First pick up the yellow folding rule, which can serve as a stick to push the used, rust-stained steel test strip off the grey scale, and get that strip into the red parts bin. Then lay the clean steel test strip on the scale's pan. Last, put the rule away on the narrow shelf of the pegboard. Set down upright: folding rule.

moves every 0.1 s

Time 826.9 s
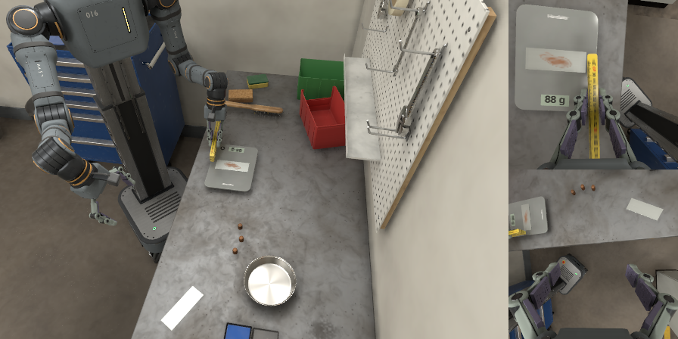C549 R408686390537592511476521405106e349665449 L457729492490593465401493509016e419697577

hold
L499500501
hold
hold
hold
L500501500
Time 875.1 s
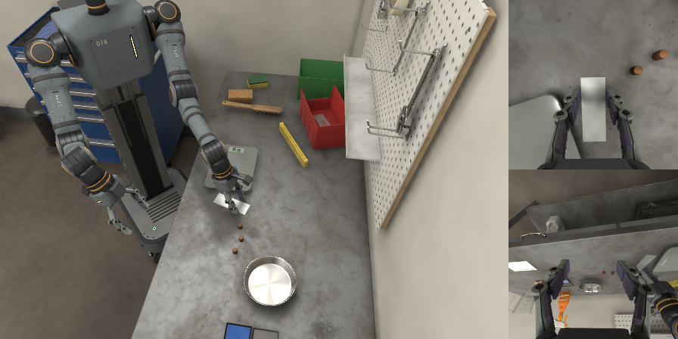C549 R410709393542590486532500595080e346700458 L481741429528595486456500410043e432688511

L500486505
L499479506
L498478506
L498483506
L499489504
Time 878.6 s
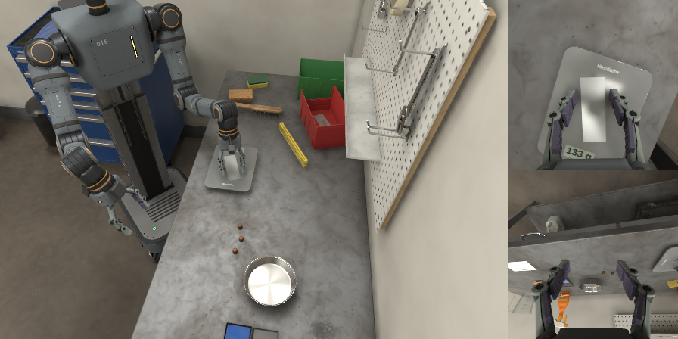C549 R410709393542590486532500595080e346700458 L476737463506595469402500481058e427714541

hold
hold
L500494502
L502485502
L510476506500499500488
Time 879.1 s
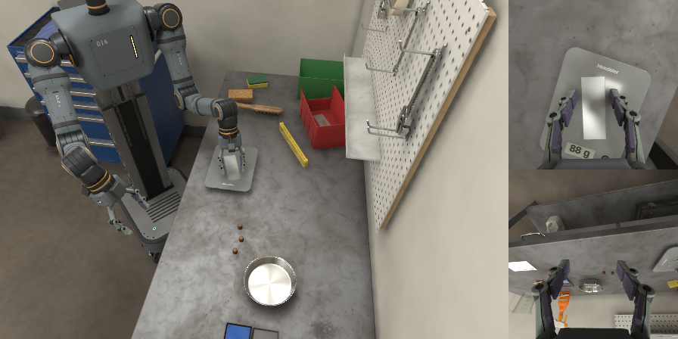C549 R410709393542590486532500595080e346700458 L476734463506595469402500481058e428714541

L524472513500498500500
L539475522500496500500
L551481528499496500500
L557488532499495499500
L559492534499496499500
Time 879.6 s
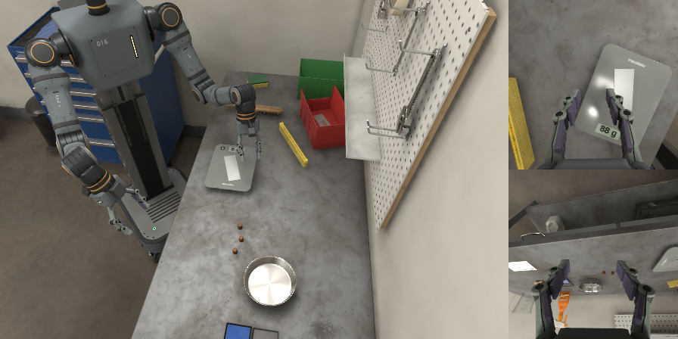C549 R410709393542590486532500595080e346700458 L494726473508595469403501476046e445710548

L559494536499495499500
L558494537499496499500
L557495538499495499500
L556497539499495499500
L554501539499495499500
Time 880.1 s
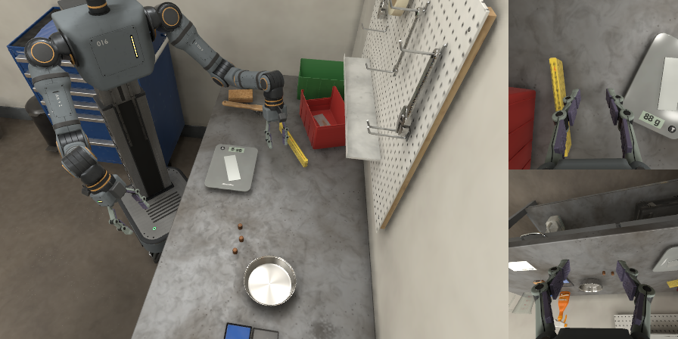C549 R410709393542590486532500595080e346700458 L517725487511594469405501470046e464702564

L550506539499495499500
L541511534499496500500
L529515526499497500500
L516513516499498500500
L506508508
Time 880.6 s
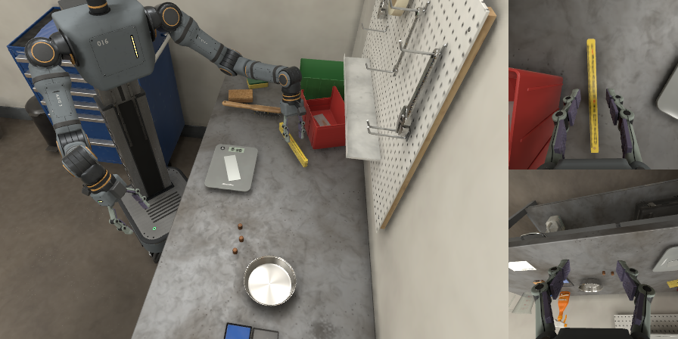C549 R410709393542590486532500595080e346700458 L534730500512594468406500465046e471695574

hold
hold
hold
hold
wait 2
L497498499
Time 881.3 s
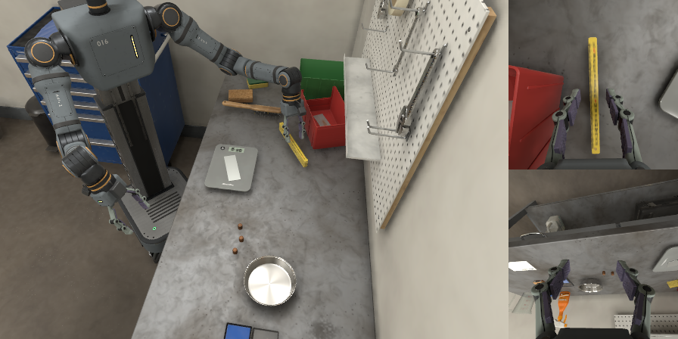C549 R410709393542590486532500595080e346700458 L534730501512594468406500465046e470695575

hold
L497498499
hold
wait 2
L499506501
L498513501
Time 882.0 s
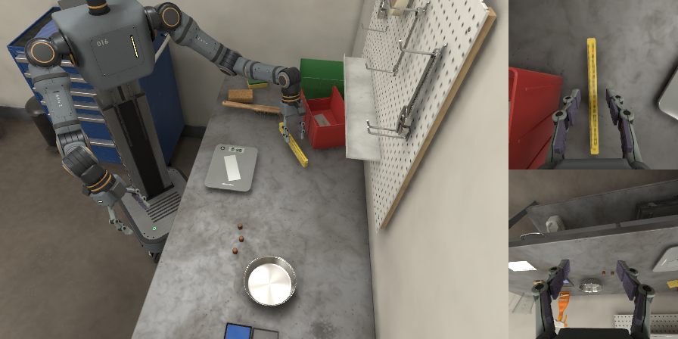C549 R410709393542590486532500595080e346700458 L534731500512594468406500465046e470695575

L498517501
L498515501
L499509501
hold
hold
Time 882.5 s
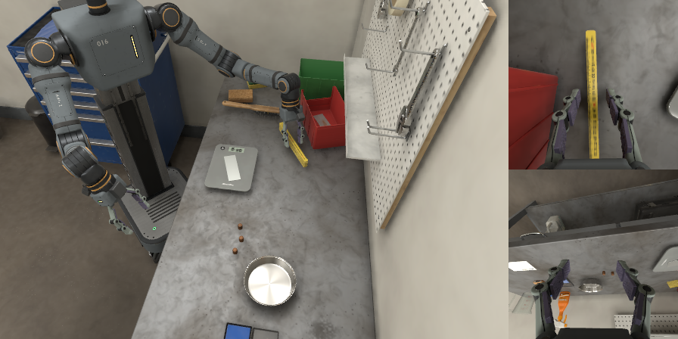C549 R410709393542590486532500595080e346700458 L534736500512594468406500465046e469697574

hold
L498498501500500500461
hold
hold
L499499501
hold
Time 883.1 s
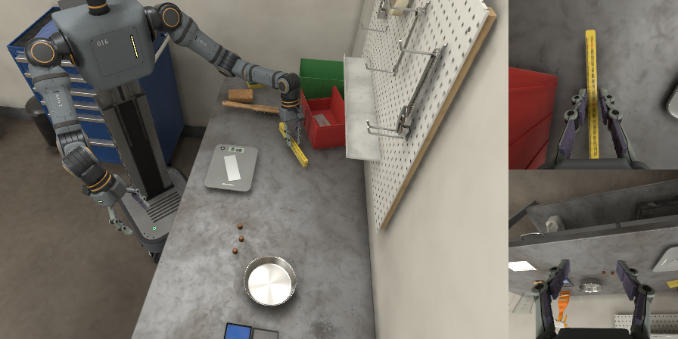C549 R410709393542590486532500595080e346700458 L534736500512594468406500465017e469697575

hold
hold
hold
L500496501
L501491501
L502485502
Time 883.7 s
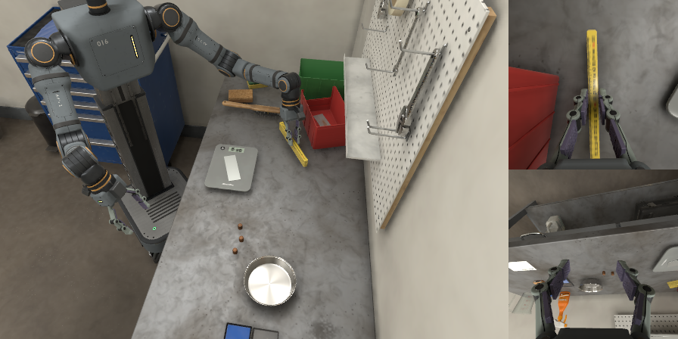C549 R410709393542590486532500595080e346700458 L534736501512594468406500465016e469697574

L503479502
L502479503
L502482502
L501488502
L500493501
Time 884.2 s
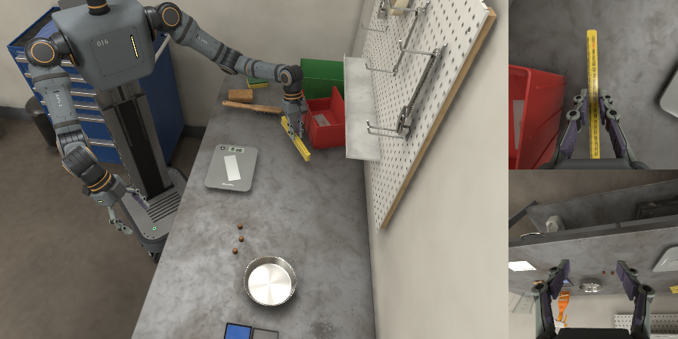C549 R410709393542590486532500595080e346700458 L536729501512594468406500465016e471694575

hold
hold
L501489501500501499500
L503478500500503499500
L508460501499507498500
L510449501499509497500
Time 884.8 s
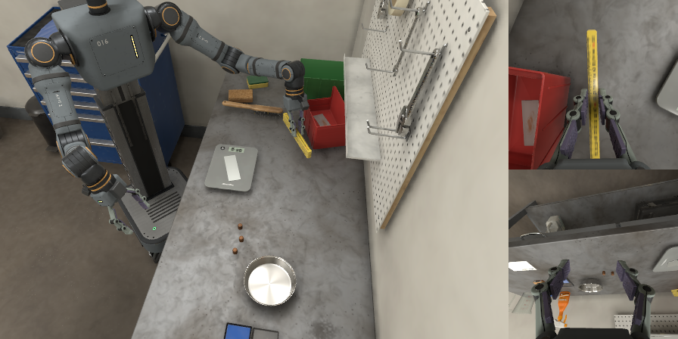C549 R410709393542590486532500595080e346700458 L537723501512594467405501468016e473692574

L514440503499511496500
L516438505499511496500
L519437508499512495500
L521438511499511494500
L523438513499511493500
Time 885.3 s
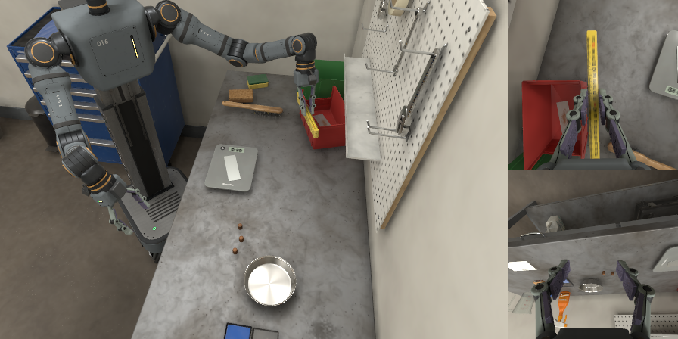C549 R410709393542590486532500595080e346700458 L545697504512593464401506484016e480680569

L523439515499511493500
L524440517499511493500
L525441519500511493500
L527444521501510491500
L530448523501510490500
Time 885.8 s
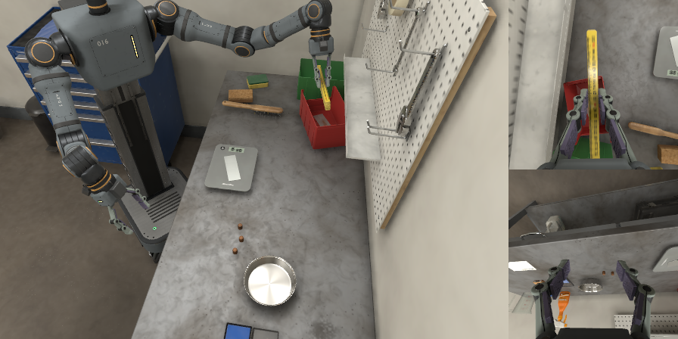C549 R410709393542590486532500595080e346700458 L556672511514591461401515501016e486664563

L537457524502509488500
L542469524502508487500
L540488520503506488500
L534503515503504489500
L524513509502502492500
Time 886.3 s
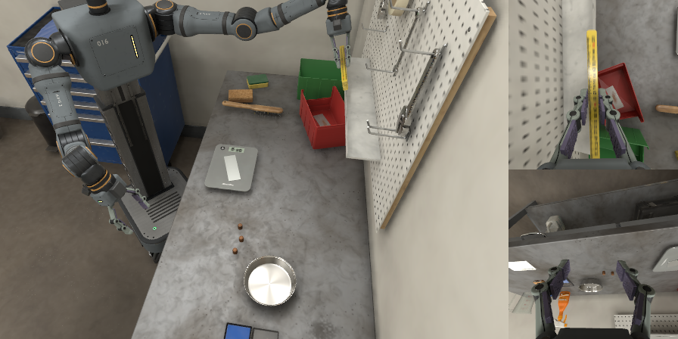C549 R410709393542590486532500595080e346700458 L573662520523589461405530513016e488645558

L515517505
L508517503
L503515502
L500508501500500499500
hold
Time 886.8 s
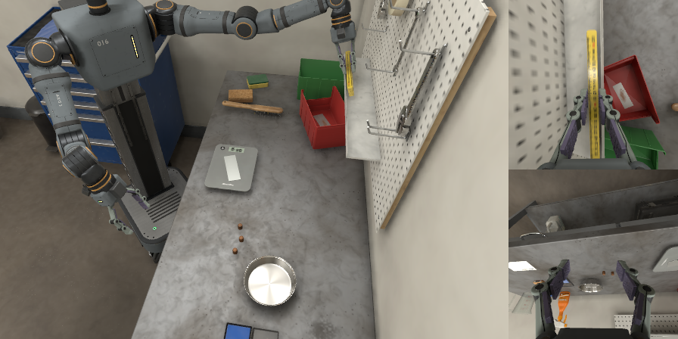C549 R410709393542590486532500595080e346700458 L578669521526588461407534514016e488646559

hold
hold
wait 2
L496499501
hold
L495499501
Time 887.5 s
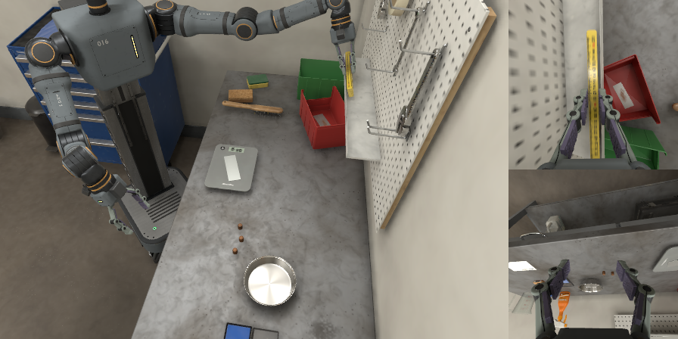C549 R410709393542590486532500595080e346700458 L578669521526588461407534514016e488647559

hold
hold
L497498500
hold
L497499500
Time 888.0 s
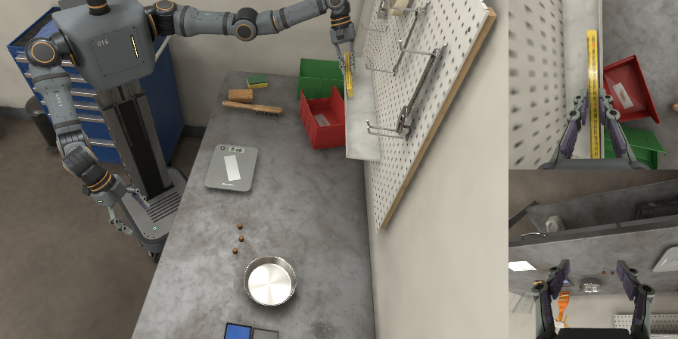C549 R410709393542590486532500595080e346700458 L578669521526588461407534514016e488647559

L498501501
L498503501
L499504501
L498504501
L498504500
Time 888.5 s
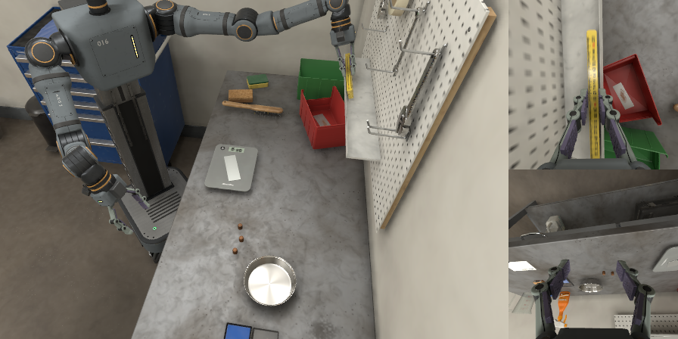C549 R410709393542590486532500595080e346700458 L578671521526588461407534514016e488647559

L497504500
L497503500
L497503501
L497498501
hold
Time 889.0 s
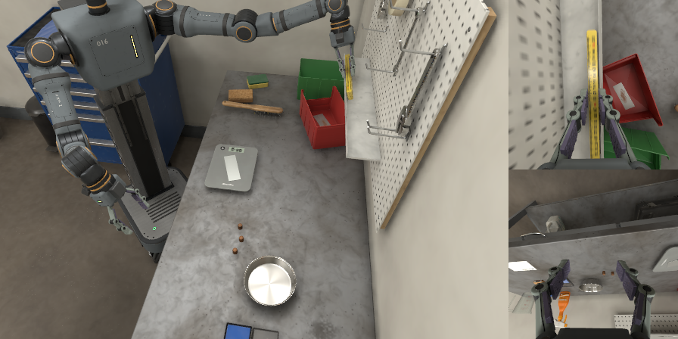C549 R410709393542590486532500595080e346700458 L578672521527588461407534514016e488649559

hold
hold
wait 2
L497498501500500499518
L499498501500500498500
L501497500499499498500
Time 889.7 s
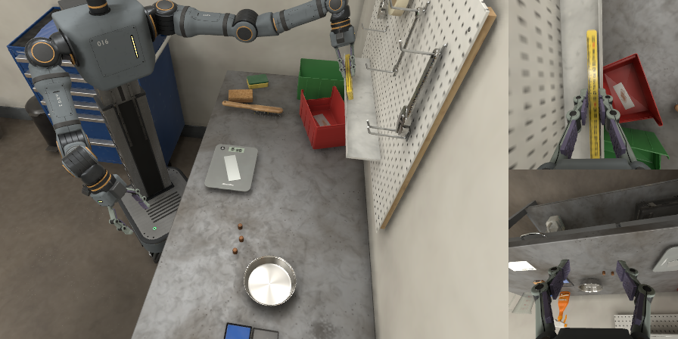C549 R410709393542590486532500595080e346700458 L578672521527588461407534514017e488649559

L501497500499499498500
L499498500
hold
L497498501
L495492503
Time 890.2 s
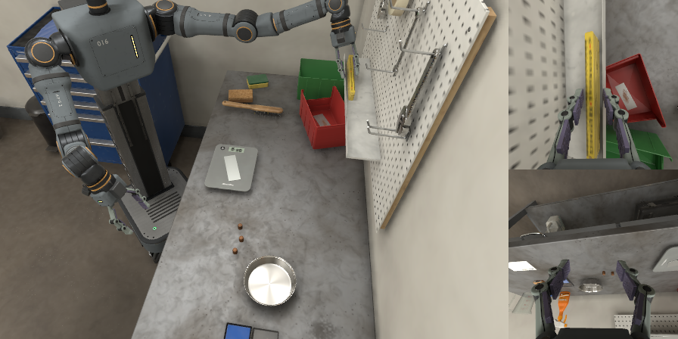C549 R410709393542590486532500595080e346700458 L579671521529588461408536513034e488649559

L493486506500500500540
L489480508500500500540
L484479508500500499540
L477481507500500499537
L470485506
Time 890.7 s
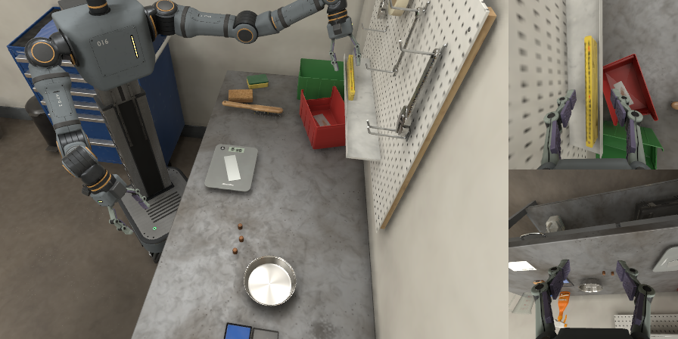C549 R410709393542590486532500595080e346700458 L575665523530587461408537513068e488652563

L462488504500500499500
L457489504
L453490503499501499500
L454490503
L462492503499501500500
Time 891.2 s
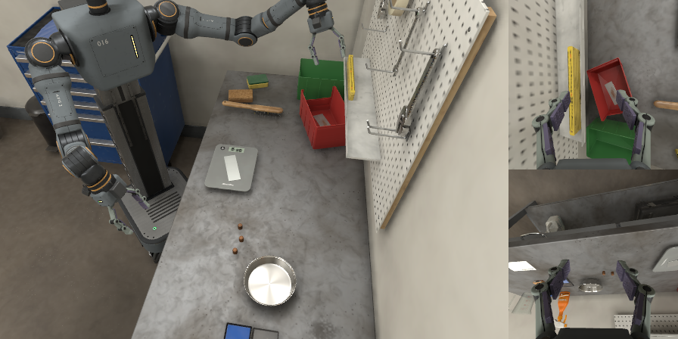C549 R410709393542590486532499595080e346700458 L559660525532586461409540513079e486663578

L473494502
L485497501
hold
hold
L498499501
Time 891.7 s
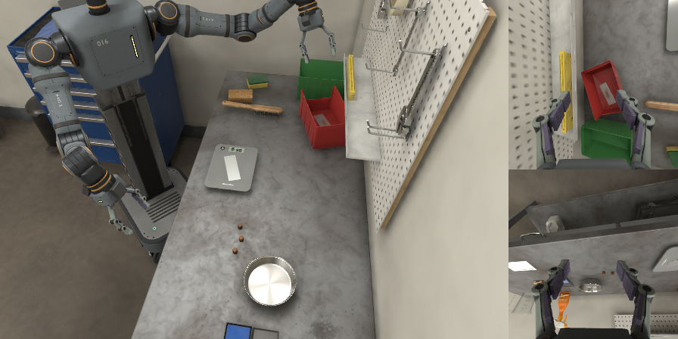C549 R410709393542590486532500595080e346700458 L552659525532586461409539513079e485663585

hold
hold
hold
hold
hold
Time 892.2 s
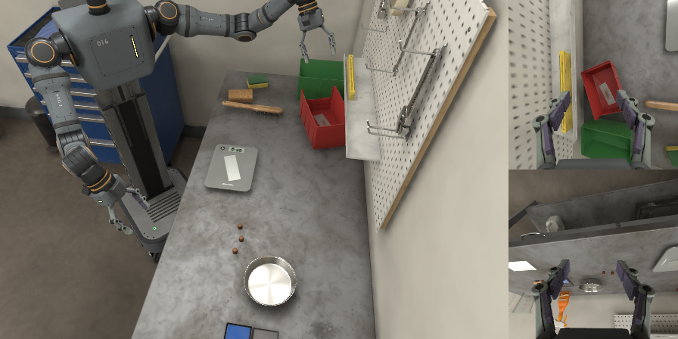C549 R410709393542590486532500595080e346700458 L552659525531586460409539513079e485663585

hold
hold
hold
hold
hold
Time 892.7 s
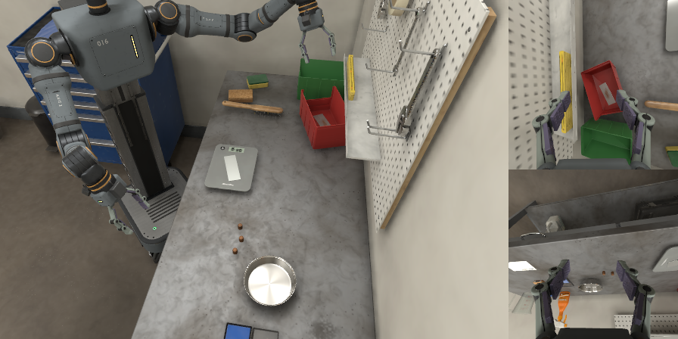C549 R410709393542590486532500595080e346700458 L552659525531586460409539513079e485663585

done
